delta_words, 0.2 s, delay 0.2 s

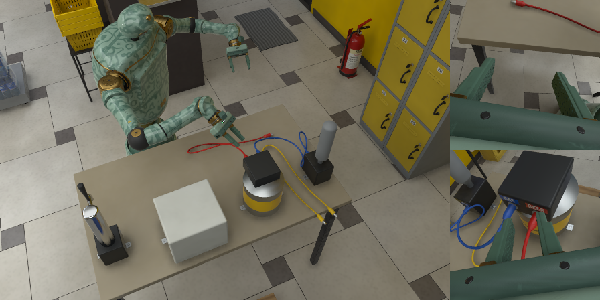R 19 1271 1038, 69 57 -44, -54 1 -84, 30. L 43 1392 1641, 21 57 -79, -97 0 -25, 78. Base. Camera 1564, -2 79 62, 100 3 0

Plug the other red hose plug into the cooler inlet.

R right 0 L right 0 B517533545
